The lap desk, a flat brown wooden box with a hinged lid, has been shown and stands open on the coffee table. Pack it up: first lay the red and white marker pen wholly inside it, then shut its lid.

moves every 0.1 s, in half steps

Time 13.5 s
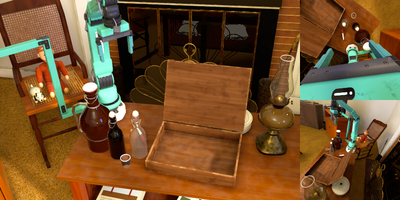C535 R459660548500600500413500451110

R500500500500500500460
R502508504500500500460
R504524509500500500460
R508546518500502500460
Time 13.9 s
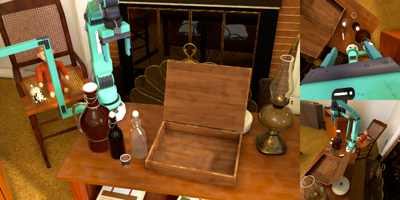C535 R460663549500600500413500451072

R512570528502504501463
R515592534
R515608537502504501500
R515616537502506501500
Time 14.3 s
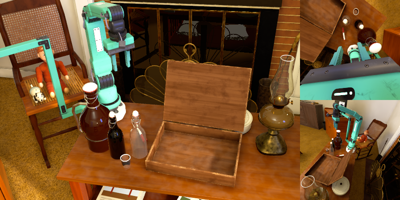C535 R462679555499600501412500453046

R515620537502506501500
R515620537502506501500
R515620537502506501500
R515620534502506501500
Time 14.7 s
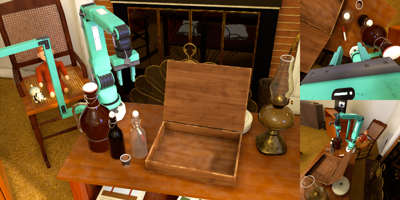C535 R465701561499600502410500456046

R515620534502506501500
R515620534502506501500
R515620534502506501500
R515622534502506501500
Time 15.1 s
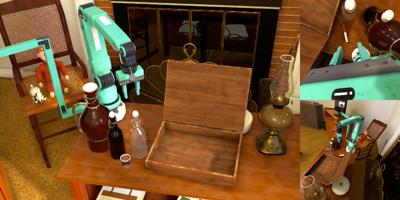C535 R468722567498600503408499460046

R513622533501506503500
R513622533501506503500
R513620533501506503500
R513620533501506503500
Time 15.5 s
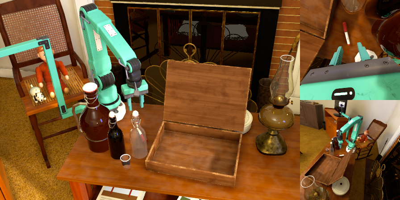C535 R470744573496600504407498463046

R511622532
R510616527501504503500
R507608523
R504588516500504500500
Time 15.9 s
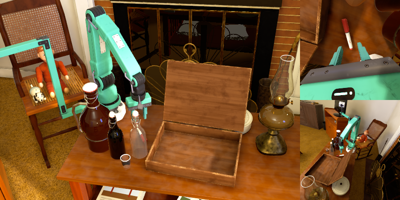C535 R472764578495600505406497465046

R502566513
R501540505500502500500
hold
R500506500
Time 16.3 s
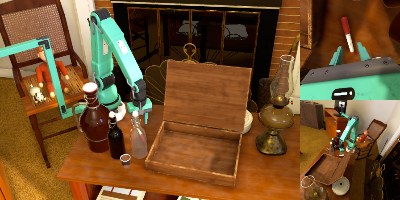C535 R473771579495600505406497466046

hold
R500500500
hold
R500510500
R500524500500498500500
R500544500
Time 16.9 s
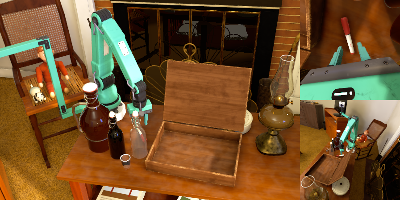C535 R473773579495600505406497466046

R500558500500498500500
R499558502
R499548502
R500530500
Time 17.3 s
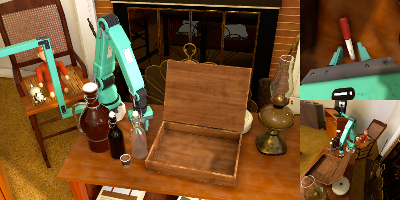C535 R472783579495600505406497465046

hold
R500504500
hold
hold
R500500500500500500460
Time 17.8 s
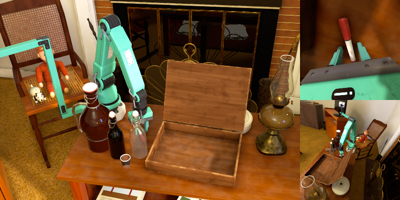C535 R472784579495600505406497465046

R500500500500500500460
R500500500500500500460
R500500500500500500467
hold
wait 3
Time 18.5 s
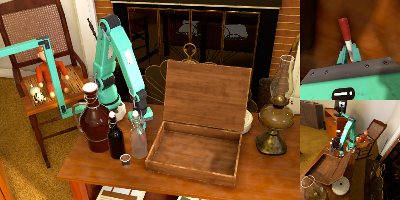C535 R472784579495600505406497465016

R505484496
R510464492498504499500
R522436483497508498500
R534418474495512497500
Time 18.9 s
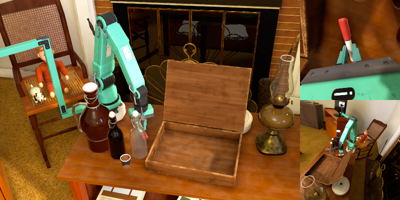C535 R475777578496600504405497468016

R553408461495514497500
R569412450497514498500
R587432442498512499500
R600456436502508501500
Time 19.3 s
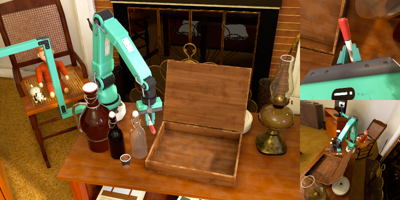C535 R487762569497600502403498476016

R608480431501504503500
R610498428502502504500
R610512428
R608524426501500503500
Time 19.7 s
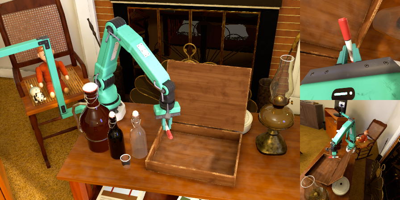C535 R507762557495600504403496477016

R605534427
R604544429502498501500
R599554433
R592562438500498500500
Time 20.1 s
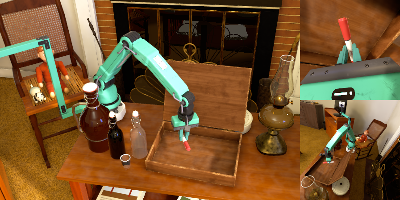C535 R525770544493600505403495476016

R574564448
R554562462
R535550476
R520538486
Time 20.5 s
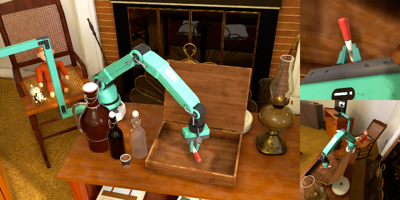C535 R534779539493600505403495476016

hold
R504510498500500500500
hold
hold
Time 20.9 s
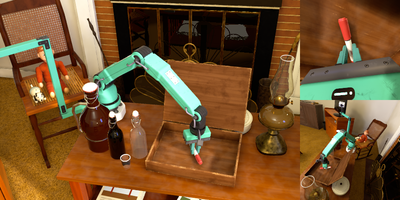C535 R535782538494600505403495476016

hold
R500500500500500500540
R500500500500500500540
R500500500500500500540
R500500500500500500540
R500500500500500500540
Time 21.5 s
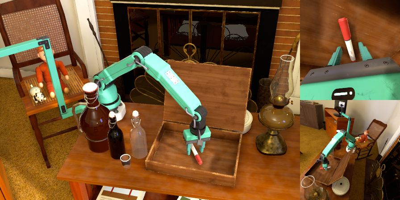C535 R535782538494600505403495476056

R500500500500500500540
R500500500500500500540
R500500500500500500531
hold
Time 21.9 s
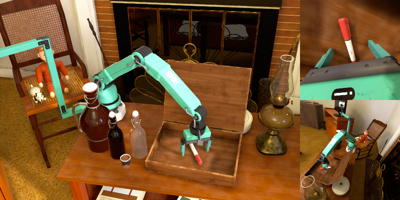C535 R535782538494600505403495476110

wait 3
R499498502
R500484504500504500500
R500464512500508500500
R500436523499516502500
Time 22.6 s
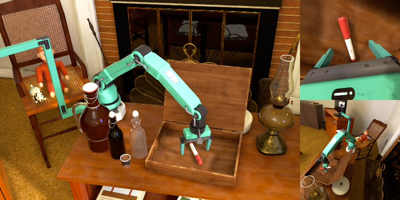C535 R535779539494600505403495478110

R502412536497526501500
R502394548497534501500
R502386557496540502500
R501384561496544502500
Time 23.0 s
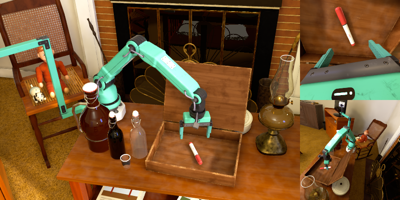C535 R535765545494600504400494493110

R501386566496546502500
R501386566496546502500
R502388564496546502500
R500390563496546502500
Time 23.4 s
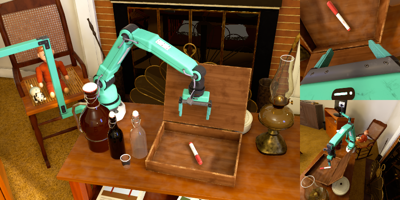C535 R535742557494600504403493524110

R502394564496546502500
R502396564496546502500
R502398564497546501500
R504398565496546500500
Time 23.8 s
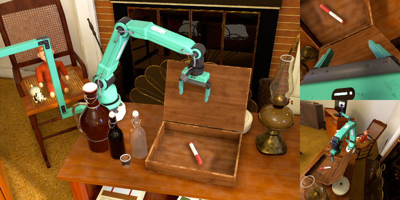C535 R536724569494600503414494550110

R503400567496546500500
R503404569497546501500
R503412569497546501500
R506426573497546498500
